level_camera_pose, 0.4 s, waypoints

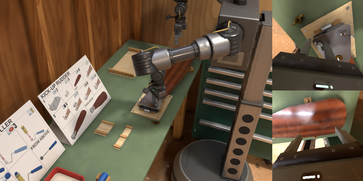R 282 921 1832, 0 100 0, 32 0 95, 110. L 116 1062 1317, 0 100 -1, -46 0 89, 42. Base. Camera 1124, 0 59 81, 100 0 0
R570730708500600500532500595110 L529766579500600499454500589042 B500500500

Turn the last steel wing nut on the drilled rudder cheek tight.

R571730708499600500533500595110 L538766577501600500445501584042
